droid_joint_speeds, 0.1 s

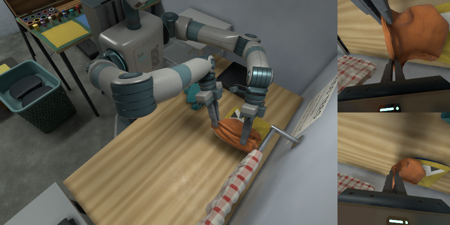R joints 122 20 -110 121 -98 83 -80, 583 -83 934, 51 -18 -84, 6 98 -17, 8. L joints 90 14 -73 84 81 -77 70, 714 -88 936, 28 -42 -86, 5 90 -42, 8. Torso joints 538. Base. Camera 683 -536 1608, -36 45 -82, 78 62 0

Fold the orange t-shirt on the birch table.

[-0.04, -0.16, 0.08, -0.21, 0.16, 0.03, 0.00, 0.94, -0.01, 0.10, 0.04, -0.03, 0.11, -0.09, -0.12, 0.95, 0.000, 0.000, 0.000, 0.00]
